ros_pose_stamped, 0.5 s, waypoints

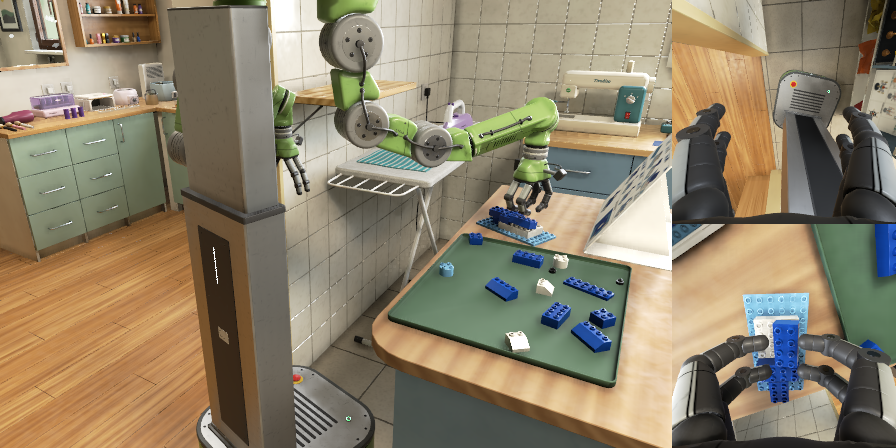R 515 -423 68, 0 0 -100, -99 16 0, 28, tips 19 -22 131, 18 22 131, -18 22 130, -18 -22 130. L 193 199 78, 0 0 -100, 18 -98 0, 126, tips 18 74 147, 18 -74 147, -18 -74 147, -18 74 147. Base. Camera -705 -986 549, 63 68 -38, 73 -69 -1
right_pose: {position: {x: 0.5152, y: -0.4233, z: 0.0685}, orientation: {x: 0.647, y: -0.763, z: -0.001, w: 0.000}}
right_gripper: {position: 0.0279}
right_thumb: {thumb_x: 0.0186, thumb_y: -0.0221, thumb_z: 0.1306}
right_index: {index_x: 0.0184, index_y: 0.0218, index_z: 0.1305}
right_middle: {middle_x: -0.0184, middle_y: 0.0222, middle_z: 0.1305}
right_ring: {ring_x: -0.0184, ring_y: -0.0217, ring_z: 0.1305}
left_pose: {position: {x: 0.1931, y: 0.1995, z: 0.0781}, orientation: {x: -0.996, y: -0.088, z: 0.000, w: 0.002}}
left_gripper: {position: 0.1261}
left_thumb: {thumb_x: 0.0184, thumb_y: 0.0740, thumb_z: 0.1466}
left_index: {index_x: 0.0184, index_y: -0.0741, index_z: 0.1465}
left_middle: {middle_x: -0.0184, middle_y: -0.0741, middle_z: 0.1465}
left_ring: {ring_x: -0.0184, ring_y: 0.0741, ring_z: 0.1465}
base: {forward: 0.0000, left: 0.0000, turn_left: 0.000}

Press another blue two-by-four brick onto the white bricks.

right_pose: {position: {x: 0.5142, y: -0.4232, z: 0.0568}, orientation: {x: 0.647, y: -0.763, z: -0.001, w: 0.000}}
right_thumb: {thumb_x: 0.0186, thumb_y: -0.0215, thumb_z: 0.1305}
right_index: {index_x: 0.0184, index_y: 0.0213, index_z: 0.1303}
right_middle: {middle_x: -0.0184, middle_y: 0.0223, middle_z: 0.1308}
right_ring: {ring_x: -0.0184, ring_y: -0.0213, ring_z: 0.1306}
left_pose: {position: {x: 0.1932, y: 0.1994, z: 0.0780}, orientation: {x: -0.996, y: -0.088, z: 0.000, w: 0.002}}
base: {forward: 0.0001, left: 0.0000, turn_left: 0.000}
